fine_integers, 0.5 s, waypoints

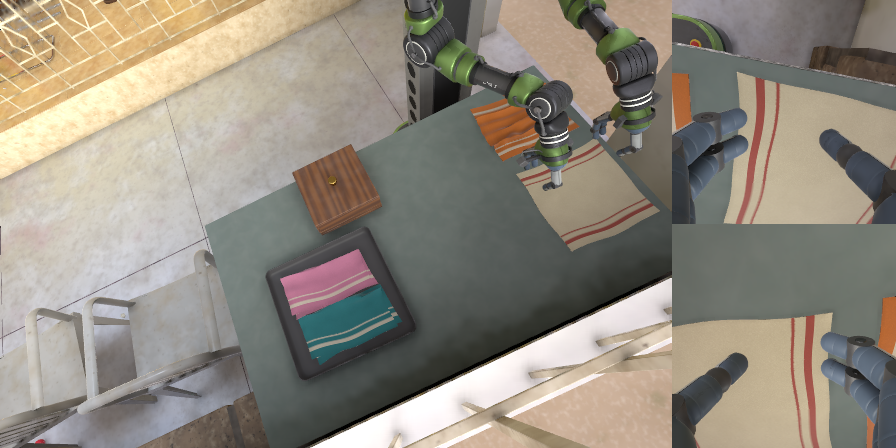R 528 -85 74, -1 0 -100, -100 7 1, 57, tips 0 -37 145, 12 37 147, -12 37 147. L 537 120 76, -1 0 -100, 100 7 -1, 56, tips 0 37 145, 12 -37 147, -12 -36 146. Base. Camera 864 -617 1081, -43 -1 -90, 40 89 -20
52824,-8537,7356,21371,-22922,-40,5692,0,-3735,14548,1152,3660,14657,-1151,3674,14671,53700,12002,7627,-21356,-22957,101,5582,0,3679,14500,1151,-3667,14654,-1152,-3559,14620,0,0,0

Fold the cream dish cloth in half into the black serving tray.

60439,-8671,4856,21579,-22943,51,5696,0,-3762,14550,1152,3637,14659,-1152,3652,14673,61314,11868,5127,-21332,-23145,-97,5592,0,3706,14502,1151,-3728,14646,-1152,-3551,14623,2,42,1
